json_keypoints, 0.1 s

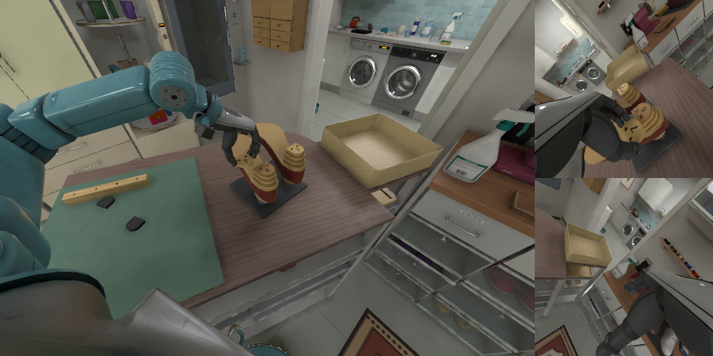R 420 -379 403, 0 0 -100, 100 0 0, 96, tips 15 -12 123, 21 106 124, 4 106 125. L 450 264 206, 0 0 -100, -92 39 0, 39, tips 16 -20 124, 24 -73 125, 7 -73 125. Base. Head 27 45. Camera 133 36 511, 64 32 -70, 45 -89 0
{"right": {"points": [420.0, -379.1, 522.9, 361.8, -378.9, 403.0, 477.8, -379.1, 402.8], "thumb": [15.0, -12.0, 123.1], "index": [21.2, 105.6, 124.3], "middle": [4.0, 106.3, 125.3]}, "left": {"points": [450.6, 264.1, 326.2, 423.3, 275.8, 206.3, 477.3, 252.8, 206.2], "thumb": [16.5, -19.6, 124.3], "index": [24.3, -73.3, 125.1], "middle": [6.8, -73.3, 125.4]}, "base": [0.0, 0.0, 0.000], "head": [0.464, 0.778]}

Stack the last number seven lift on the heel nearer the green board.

{"right": {"points": [419.6, -379.2, 523.0, 361.5, -379.1, 403.1, 477.5, -379.2, 403.0]}, "left": {"points": [459.0, 260.4, 323.5, 438.7, 268.7, 203.6, 479.3, 252.3, 203.5], "thumb": [17.2, -30.6, 122.3], "index": [23.5, -68.7, 124.3], "middle": [6.6, -67.8, 124.1]}, "base": [0.1, 0.1, 0.000], "head": [0.461, 0.777]}
